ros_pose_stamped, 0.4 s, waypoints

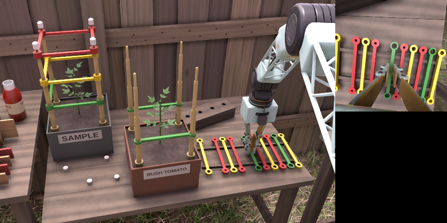R 298 -939 33, 0 0 -100, -90 -43 0, 10. Base. Camera 289 210 1000, 26 -77 -58, -95 -33 1
pose: {position: {x: 0.2976, y: -0.9394, z: 0.0332}, orientation: {x: 0.846, y: -0.533, z: 0.000, w: 0.000}}
gripper: {position: 0.0105}
base: {forward: 0.0000, left: 0.0000, turn_left: 0.000}

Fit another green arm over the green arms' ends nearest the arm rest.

pose: {position: {x: 0.3538, y: -0.9127, z: 0.1802}, orientation: {x: 0.851, y: -0.526, z: 0.000, w: 0.000}}
gripper: {position: 0.0000}
base: {forward: -0.0001, left: 0.0000, turn_left: 0.000}
